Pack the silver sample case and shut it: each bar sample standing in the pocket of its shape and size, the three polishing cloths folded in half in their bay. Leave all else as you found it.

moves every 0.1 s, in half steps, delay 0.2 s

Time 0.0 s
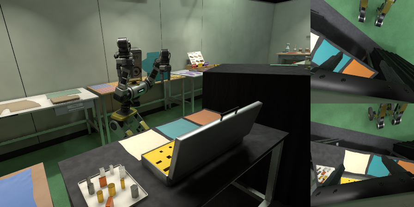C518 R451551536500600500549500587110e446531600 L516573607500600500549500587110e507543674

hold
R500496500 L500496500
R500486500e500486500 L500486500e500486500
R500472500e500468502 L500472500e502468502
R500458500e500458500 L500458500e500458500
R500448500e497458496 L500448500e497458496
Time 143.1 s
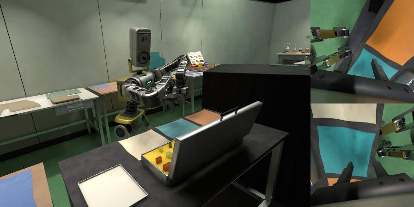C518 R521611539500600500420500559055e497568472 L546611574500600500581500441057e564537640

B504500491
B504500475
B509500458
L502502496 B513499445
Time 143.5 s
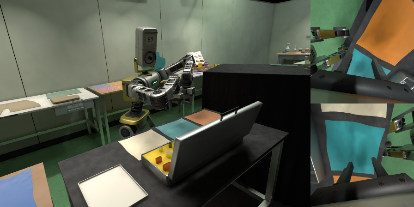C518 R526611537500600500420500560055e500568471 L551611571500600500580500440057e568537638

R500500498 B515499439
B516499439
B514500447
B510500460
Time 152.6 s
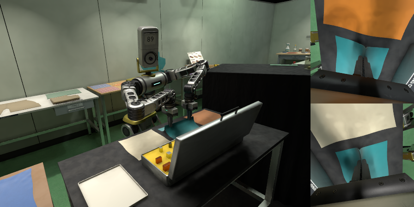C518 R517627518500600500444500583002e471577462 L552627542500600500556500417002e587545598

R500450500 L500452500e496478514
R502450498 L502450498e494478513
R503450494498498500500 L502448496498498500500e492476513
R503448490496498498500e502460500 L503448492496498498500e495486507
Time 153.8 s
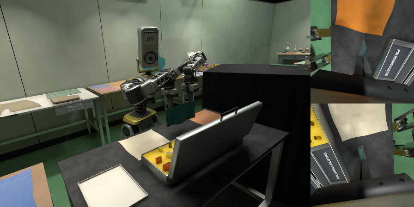C518 R518598514504600494442507581002e472557462 L553598539504600495558494419002e583531605

hold
hold
hold
L500500500
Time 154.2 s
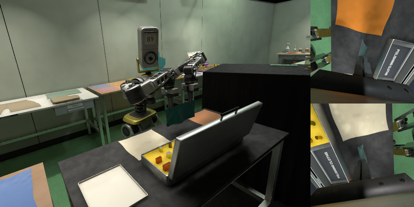C518 R519597514504600494442507581002e472557462 L553597539504600495558494419002e583531605

hold
hold
hold
hold
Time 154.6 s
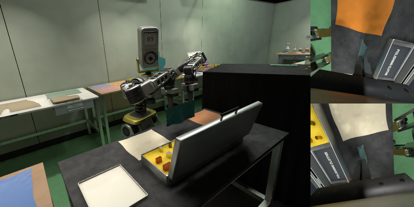C518 R518597514504600494442507581002e472557462 L553597539504600495558494419002e583531605

hold
hold
hold
hold
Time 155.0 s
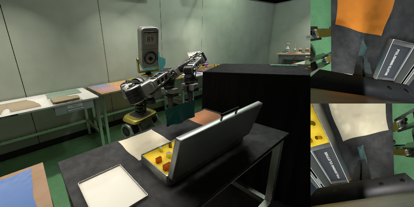C518 R518597514504600494442507581002e472557462 L553597539504600495558494419002e583531605

hold
hold
R510498485498500500500 L510498485496500498500
R520496466494500497500 L522496468495498495500
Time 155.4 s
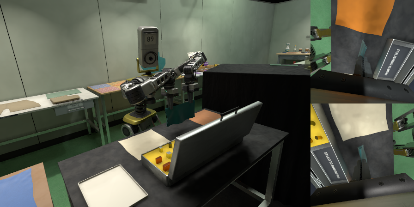C518 R518597514504600494442507581002e472557462 L553597539504600495558494419002e583531605

R533496448493498495500e482486498 L532494450493498493500
R540494436491498493500e476478497 L540492436491500493500
R545490431489498493500 L544492433489500493500
R545490429489500493500 L547492431489498491500
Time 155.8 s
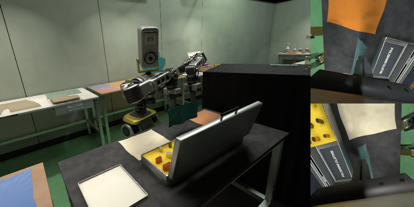C518 R524596506506599491441511580002e470556461 L558596531507599491558488420002e583532602

R545492429489500493500 L547492431489498491500e488504464
R545494429489498491500 L547494431489498493500e486504464
R547496431489498491500 L549496431487500490500
R549498431487500490500 L549498431487500490500
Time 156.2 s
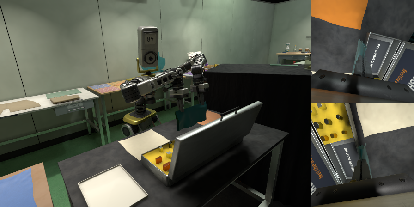C518 R533594491512598483442520579002e468555461 L568594516512598483558479421002e581533595

R551500432485500490500 L551498432487500490500
R551502432485500490500 L551500432485500488500
R551502432485500490500 L550502434485500488500e486516464
R551502432485500488500 L550502434485498488500e482516464
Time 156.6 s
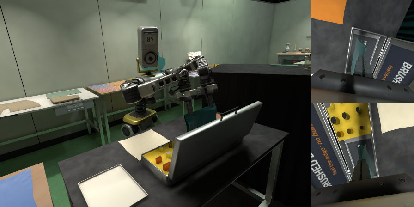C518 R544594476518595475443531576002e469556461 L579594501518595475557469424002e579537587

R550508434485500488500 L550508436485500490500e484524462
R546516439487500490500 L545516441487500490500
R536520452491500493500 L536520454491500493500
R526522467495500495500 L526522467495500495500
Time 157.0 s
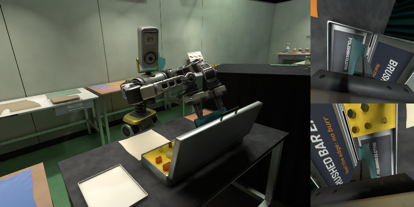C518 R555596461525590466446543573002e472558462 L589595487525590466554457427002e575541579

R519526476497500496500 L521526474497500496500
R517530480496500498500 L519530478497500496500
R517532478496500498500 L517530480496500498500
R515532480496500498500 L514530482496498498500
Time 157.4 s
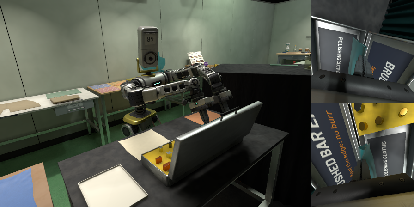C518 R560601454528588462447547571002e474560462 L594601480528588462552453429002e573548573

R512528483 L514528484
R510524487498500498500 L512524485498500498500
R509518489 L509516489
R507512491498500500500 L507512493498500498500
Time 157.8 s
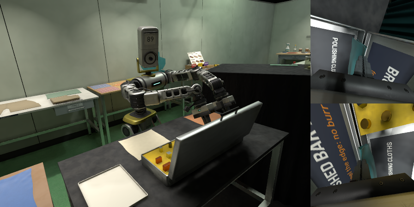C518 R563607450529587461448549570002e476564462 L597607476530587461552451430002e571554569

R502506496
hold
L500500500
hold
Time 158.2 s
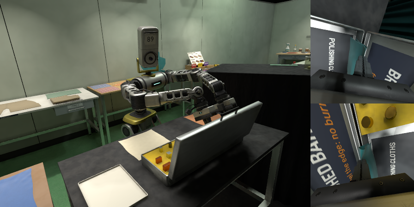C518 R564609449529587460448550569002e477565463 L599609474530586460552450431002e570556567

hold
hold
hold
hold
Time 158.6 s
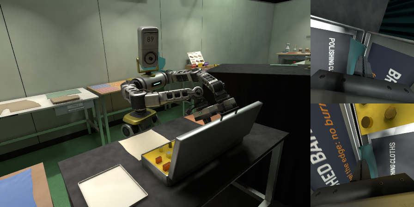C518 R564609449529587460448550569002e476565463 L598609474530586460552450431002e570556567

hold
hold
hold
hold
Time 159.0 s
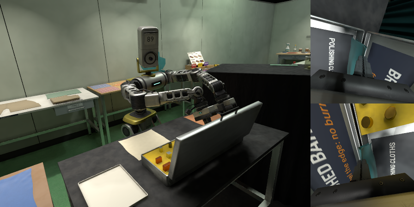C518 R564609449529587460448550569002e476565463 L598609474530586460552450431002e570556567

hold
hold
R498506504 L498504504
R493510507 L495510509
R491516511502500500500 L492516513502500502500
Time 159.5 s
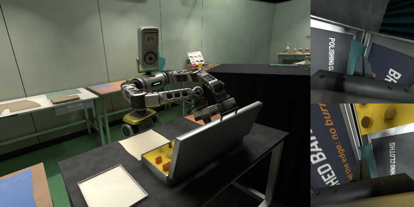C518 R564609449529587460448550569002e476565463 L598609474530586460552450431002e570556567

R488520515 L488520515
R486522516502500502500 L488522519502500502500e512490514
R486520518 L487520521e514490514
R484518518502500502500 L485518520502500502500e512494514
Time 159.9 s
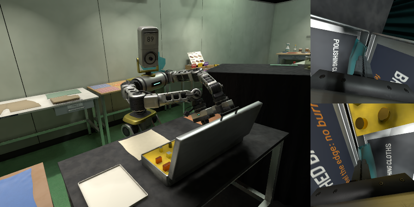C518 R562613452529587461448549570002e475567462 L596613477529587461552451430002e572556570

R484520518 L485520520
R486520518502500500500 L488518519502500500500
R486518518502500500500 L488518519502500500500
R486520518502500502500 L488522519504500500500
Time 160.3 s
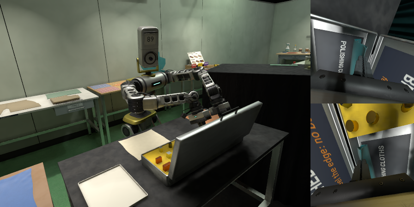C518 R559617456528588462447548570002e473568461 L593617481528588461553452430002e575554573

R486522518502500502500 L488522519504500502500
R486522516502500502500 L488522519
R486522516502500502500 L488522519502500502500
R486524516502500502500 L488524517
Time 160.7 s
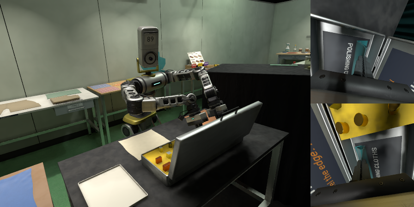C518 R556622460528589463447546571002e471570461 L590622485527589463553454429002e577554575

R488524517504500502500 L488524517504500500500
R488522515 L488524517504500500500
R488524515502500502500 L490522517
R488524515502500502500 L490524515502500502500
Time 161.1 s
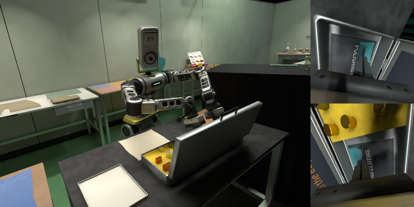C518 R553627463526590465446544572002e470572461 L587627489526590465553456428002e578555577

R490524515502500502500 L490524513504500502500
R490522513502500502500 L490522513
R493520509 L493520511e500498500
R495514507502500500500 L495516507502500502500
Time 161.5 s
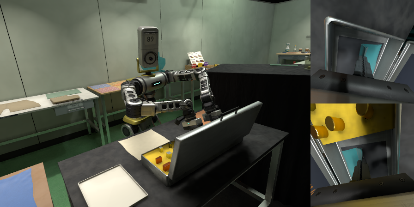C518 R551632467525591466445542573002e469575461 L585632492525591466554458427002e579557578

R495510505 L495510505
R496506502
hold
R500502500 L502502500
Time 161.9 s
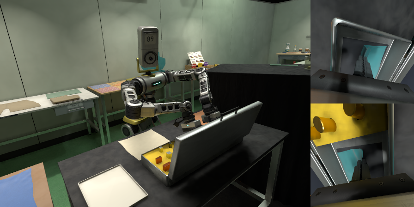C518 R550635468525591467445541573002e469576461 L584635494524591467554459427002e580557578

hold
R500500500
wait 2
R498500502502502502500 L498502504502498500500
R495500505503502504500 L495502505504498502500
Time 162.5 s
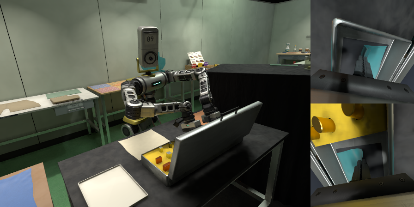C518 R550635468525591467445541573002e469576461 L584635494524591467554459427002e580557578

R493500509505500505500 L493502509506500503500
R491502511505500505500 L493504511507500505500
R491502511505500505500 L493502511505500505500
R493502509505500505500 L495500509505500505500
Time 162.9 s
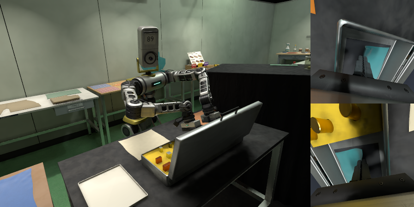C518 R549635470522593470445537574002e469576461 L583635495523593470555462426002e580557578

R495500507 L495500507
R496500503504500502500e502494500 L497502506504500502500
R498500502e502494500
Re502498500 L500500502
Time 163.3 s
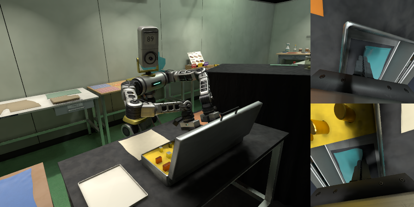C518 R547635472520594473444533576002e469576461 L581635497520594473556467424002e580557578

hold
hold
hold
hold
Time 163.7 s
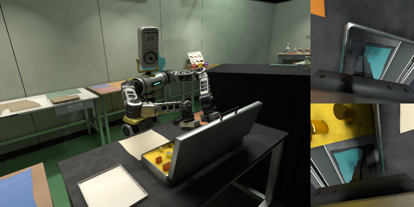C518 R547635472519595474443532576002e469575461 L581636497519595474556467424002e580558578

R498500500500500500516 L500500500500500500516
hold
hold
hold
hold
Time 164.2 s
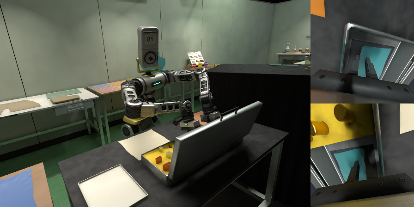C518 R547635472519595474444532576018e469575461 L581635497519595474557467424018e580557579

hold
R500494502 L498492500
R498484504 L498484504
R495474505 L495476505
R495468507502500500500 L493470507502500500500
R495466509502500502500 L495466509
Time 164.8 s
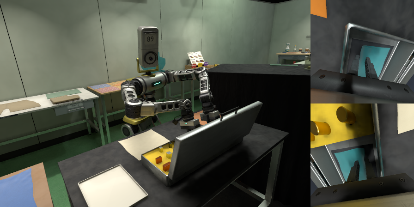C518 R546632472520595474443533576018e469574461 L581632498519595474556467424018e580556579

R495466511502500502503 L495466511502500502503
R498462516502500502500 L498462514502500502503
R502458518504500502506 L500458516504500502506e502472514
R509454527505500505500 L507454525507500505500e504470521
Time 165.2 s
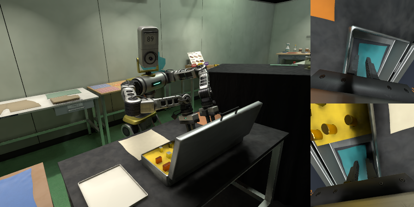C518 R545626474518595475443531576021e469572460 L580626500519595475557469424021e581552581

R516452536507500505505 L516452536507500505505
R524464553507500507500e547478512 L522462553507500505500
R526480568507500507503e556484519 L524478565509500507503e515486528
R529496578507502505500e560494523 L527496576507500507500e525494561
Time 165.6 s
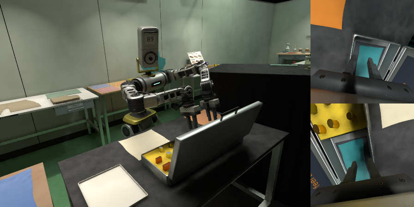C518 R548616481516597479442526577032e473568461 L582616507516596479558474423032e582547586

R528508582507502505504 L526508584505500505504e527500574
R530512586505500505500 L528512586505500505500
R528516586505500505503 L528516584507500505503
R528516586507500505500 L528514584507500505500
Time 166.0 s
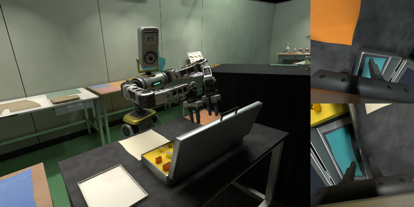C518 R554615498511598484442519579039e486566466 L588615523512598484559480421039e587544600

R528514586508500503503 L528514586507500505503e511504572
R528512586506500503500 L528514586507500505500e507506571
R528514586505500505504 L526514584507502505504e503508571
R530514586507500505500 L526514584507502505500e500510570
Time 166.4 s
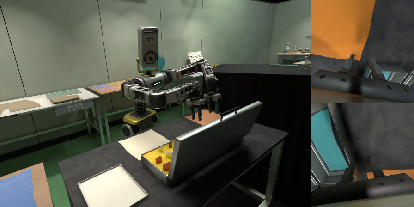C518 R560618517508599489441514580045e499568475 L594618542508599489559486421045e591546616

R530514584508500503503 L528514586507500505503e497514572
R528512584506500503500 L528514586508500503500e494514570
R528514586505500505503 L526514586506500503503e490514567
R528516586507500505500 L528514584505500505500
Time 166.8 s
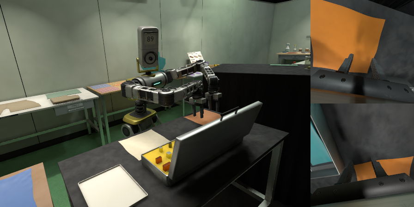C518 R567622538504600494441507580052e514571491 L600622563504600494559493419052e591549635

R526518582508500503500 L527520580507500505500
R521530563 L519532561507500505500
R513542542504500500500 L511544540
R507548525504500502500 L507548523e501530510
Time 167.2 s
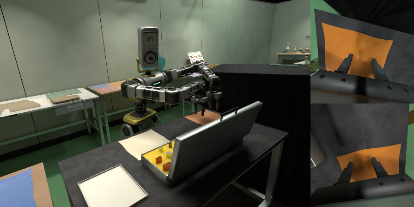C518 R572625554501600498441502581055e520573502 L605625578502600498559497419055e589552646

R504546515 L504544515502500500500
R501536506 L501534508
R500524502 L500524502
R500518500 L500518500
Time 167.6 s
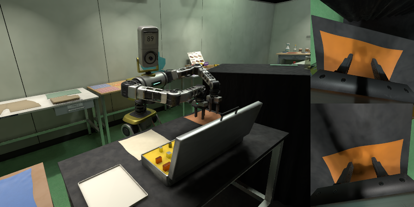C518 R573635559499600500441500581055e522578509 L606635583500600500559500419055e588557649

R500516500 L500516500
R500512500 L500510500
R500506500 L500506500
R500504500 L500504500
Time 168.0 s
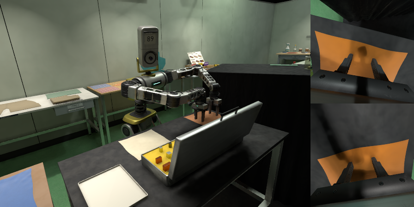C518 R573639559500600500441500581055e521581509 L606639583500600500559500419055e589559649

hold
hold
R500504500500500500496 L500504500500500500496
hold
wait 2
